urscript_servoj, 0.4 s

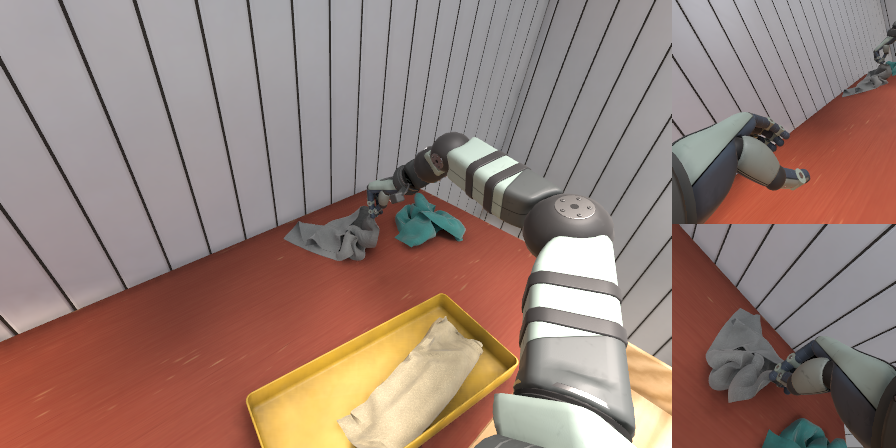R joints 130 65 46 62 45 -24 -83, 573 -524 961, 10 9 -99, 99 4 10, 0, tips 11 43 102, 18 37 104, 3 44 106, -11 38 102. L joints 114 93 77 125 30 -16 -62, 451 238 1003, 17 -60 -79, -84 32 -43, 47, tips 12 -9 105, 18 -69 105, 3 -69 105, -11 -69 102. Torso joints 651. Base. Head -38 36. Camera 122 -54 1400, 64 -50 -59, -62 -79 0
servoj([2.2658, 1.1308, 0.7975, 1.0821, 0.7911, -0.4236, -1.4463]) # right
rq_move(255) # right
set_thumb([0.011, 0.043, 0.102]) # right
set_index([0.018, 0.037, 0.104]) # right
set_middle([0.003, 0.044, 0.106]) # right
set_ring([-0.011, 0.038, 0.102]) # right
servoj([1.9823, 1.6236, 1.3442, 2.1765, 0.5317, -0.2718, -1.0830]) # left
rq_move(107) # left
set_thumb([0.012, -0.009, 0.105]) # left
set_index([0.018, -0.069, 0.105]) # left
set_middle([0.003, -0.069, 0.105]) # left
set_ring([-0.011, -0.069, 0.102]) # left
set_torso([0.651])
set_base([0.000, 0.000, 0.0000])
set_head([-0.6640, 0.6281])

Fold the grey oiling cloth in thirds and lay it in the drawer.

servoj([2.3843, 1.2033, 0.8307, 1.2764, 0.8624, -0.2932, -1.3664]) # right
set_thumb([0.018, 0.072, 0.080]) # right
set_index([0.015, 0.017, 0.091]) # right
set_middle([0.004, 0.031, 0.099]) # right
set_ring([-0.011, 0.039, 0.102]) # right
rq_move(106) # left
